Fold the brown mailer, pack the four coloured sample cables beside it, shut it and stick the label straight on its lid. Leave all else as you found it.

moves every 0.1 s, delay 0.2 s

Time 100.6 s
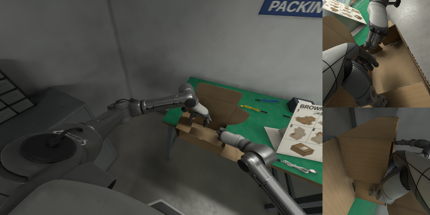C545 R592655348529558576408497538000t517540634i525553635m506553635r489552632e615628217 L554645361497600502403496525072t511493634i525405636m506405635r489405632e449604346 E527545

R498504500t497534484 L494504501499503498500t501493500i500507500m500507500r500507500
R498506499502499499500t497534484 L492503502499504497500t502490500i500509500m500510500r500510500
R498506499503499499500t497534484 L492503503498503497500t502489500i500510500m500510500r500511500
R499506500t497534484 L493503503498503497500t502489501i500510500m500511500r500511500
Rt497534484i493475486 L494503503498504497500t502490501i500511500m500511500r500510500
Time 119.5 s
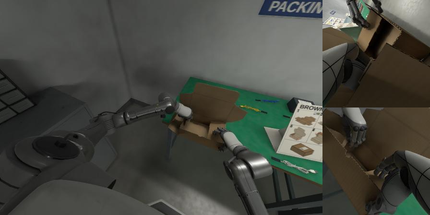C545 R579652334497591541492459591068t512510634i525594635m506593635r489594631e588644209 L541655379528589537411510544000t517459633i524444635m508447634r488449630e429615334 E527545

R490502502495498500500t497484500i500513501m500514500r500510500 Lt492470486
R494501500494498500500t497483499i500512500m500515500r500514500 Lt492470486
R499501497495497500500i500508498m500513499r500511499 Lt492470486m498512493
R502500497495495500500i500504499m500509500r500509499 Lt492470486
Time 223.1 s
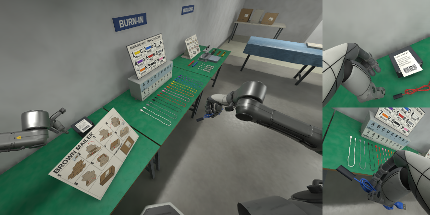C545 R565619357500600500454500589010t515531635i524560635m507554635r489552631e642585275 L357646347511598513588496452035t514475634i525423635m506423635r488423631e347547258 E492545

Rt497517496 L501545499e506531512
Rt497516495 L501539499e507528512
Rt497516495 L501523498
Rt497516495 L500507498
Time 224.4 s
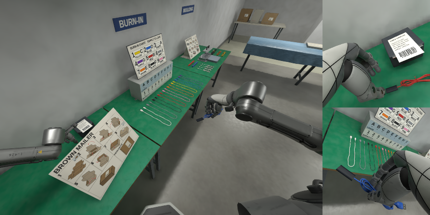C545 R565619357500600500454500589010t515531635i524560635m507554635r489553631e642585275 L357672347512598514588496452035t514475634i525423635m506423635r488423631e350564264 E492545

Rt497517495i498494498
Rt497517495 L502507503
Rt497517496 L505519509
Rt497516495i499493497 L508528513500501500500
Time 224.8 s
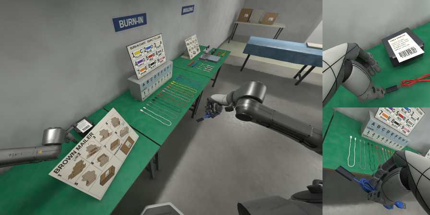C545 R565619357500600500454500589010t515531635i525559636m507554635r489553632e642585275 L357672347512598514588496452035t514475634i525423635m506423635r488423631e350563264 E492545

Rt497516495 L508529514
Rt497516495 L507528512500501501500e514524516
Rt497517496 L507525511e515522517
Rt497517496 L506521509e513520512
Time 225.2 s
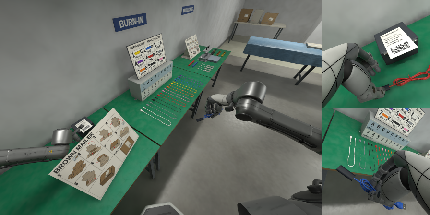C545 R565619357500600500454500589010t515531635i525560635m507554635r489553631e642585275 L360683352512598513587496451035t514475634i525423635m506423635r488423631e354573270 E492545

Rt497517496 L505518506501500500500e511518509
Rt497517496 L504517504
Rt497517496 L504516505
Rt497517496 L502511504
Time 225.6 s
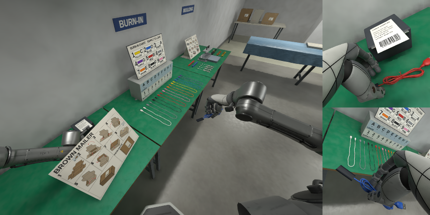C545 R565619357500600500454500589010t515531635i525560635m507554635r489553631e642585275 L362693356512598513587496451035t514475634i525423635m506423635r488423631e359581275 E492545

Rt497517495 L502504501
Rt497517495
Rt497517495
Rt497516496m500495498
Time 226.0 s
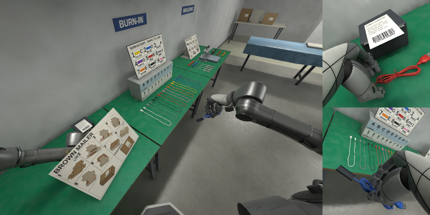C545 R565619357500600500454500589010t515531636i525560635m507554635r489553632e642585275 L363697358511598513587497451035t514475634i525423635m506424635r488423631e361585277 E492545

Rt497516496 L502501501t501496500i500504500m500503501r500504500
Rt497516496 L504500505t501495500i500505500m500504501r500505500
Rt497517495i499494498 L504500505t501495500i500505500m500504501r500505500
Rt497517495m499496497 L502500502t501496500i500505500m500505500r500505500
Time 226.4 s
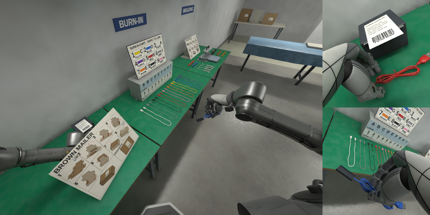C545 R565619357500600500454500589010t515531635i525559635m507554636r489553631e642585276 L363697359511598514587497451031t515473634i525426636m506426635r488425631e362586277 E492545

Rt497517495 Lt501496500i500505500m500504500r500505500
Rt497516496 L501500499t501496500i500505500m500505500r500505500
Rt497516496 Lt501496500i500506500m500504500r500505500
Rt497516496 Lt500501500i500506500m500499500r500505500
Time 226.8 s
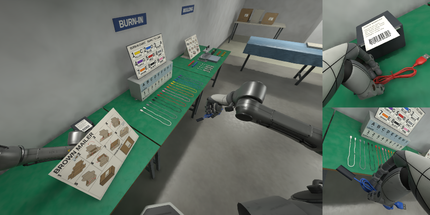C545 R565619357500600500454500589010t515531635i525560636m507554635r489553631e642585275 L364697360511598513587497451020t516468634i525432636m506432635r488431631e363586278 E492545

Rt497516495 Lt500498499i500502499m501500500r500505500
Rt497516495 Lt501489497i499504498m500502499
Rt497516495 Lt502481495i499507497m500504499
Rt497516496 Lt502479493i498510496m499505498r500503499
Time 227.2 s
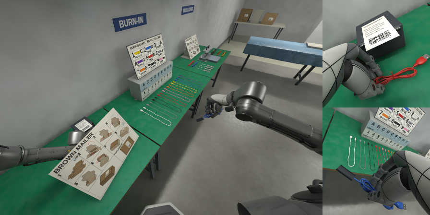C545 R565619357500600500454500589010t515531635i525560636m507554635r489553631e642585275 L364697360511598514587497451018t515468634i525435636m507433635r488437631e363586278 E492545

Rt497516496 Lt502480493i498511496
Rt497516496 Lt502481494i498512496m500506498
Rt497516495 Lt501482494
Rt497516495 L500498498t501481494
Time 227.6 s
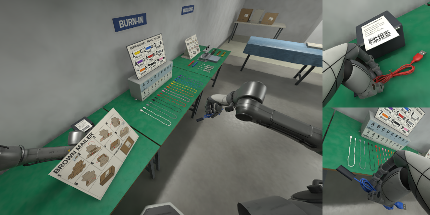C545 R565619357500600500454500589010t515531635i525560636m507554635r489553631e642585275 L364697360511598513587497451015t516465634i524434635m506433635r488437631e363586278 E492545

Rt497516495 L500497497t501481494i499512496
Rt497516496 L499495496t501481494
Rt497516496 L499495496t501481494
Rt497516496m500496498 L499491493t501481494
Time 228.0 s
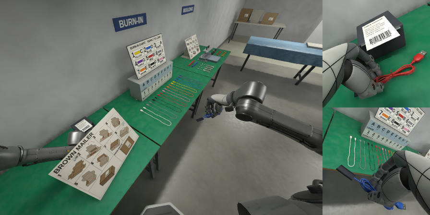C545 R565619357500600500454500589010t515531635i525560636m507554635r489553631e642585275 L364697359511598513587497451015t516465634i525435635m507433635r488438631e362586278 E492545

Rt497516496 L498486488t501481494
Rt497516496 L497481485t501481494e489482492
Rt497516496 L496479484t501481494
Rt497516496 L495475486t501481494r500503499
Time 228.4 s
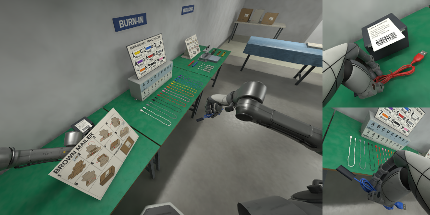C545 R565619357500600500454500589010t515531635i525560636m507554635r489553631e642585275 L363692356511598514587497451015t516465634i525435635m507433635r488438631e359582275 E492545

Rt497516496 L495471487t501481494
Rt497516495 L494467487t501481494
Rt497516495 L494467487t501481494e489472488
Rt497516495 L494466488t501481494e491472490
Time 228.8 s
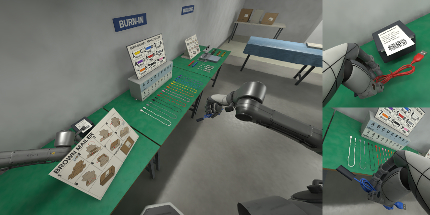C545 R565619357500600500454500589010t515531635i525560636m507554635r489553631e642585275 L361681350511598514587497451015t516465634i525435635m507434635r488438631e354573270 E492545

Rt497516496i499493497 L494467488t501481494
Rt497516496 L495475490t501481494
Rt497516496 L498489495t501481494
Rt497517496i499494498 Lt501481494
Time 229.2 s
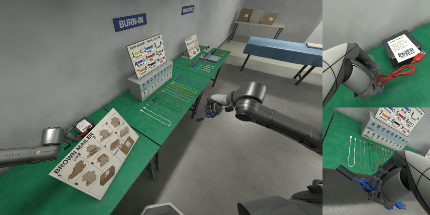C545 R565619357500600500454500589010t515531635i525559635m507554635r489553631e642585275 L358668345511598514587497451015t516465634i525435635m507434635r488438631e349562263 E492545

Rt497517496 Lt501481494
Rt497517496 L500499499t501481494
Rt497516496 L500483499t501481494
Rt497516495 L500460499t501481494
